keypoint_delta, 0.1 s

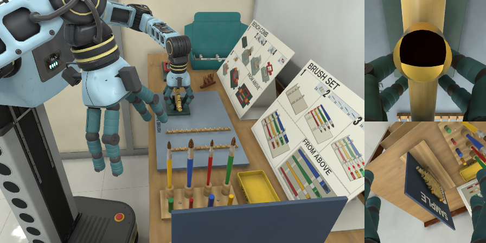R -75 278 351, 26 96 -4, 46 -9 88, 112, tips 19 -66 131, 19 66 131, -19 66 131, -19 -66 131. L -5 531 885, 1 100 -1, 99 -1 11, 31, tips 19 24 131, 19 -24 131, -19 -24 131, -19 24 131. Base. Camera 583, 1 57 82, 100 -2 0

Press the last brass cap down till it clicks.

R503500501500500500500500500r500500500 L501493500493501501502500502t500500500i500500500m500500500r500500500
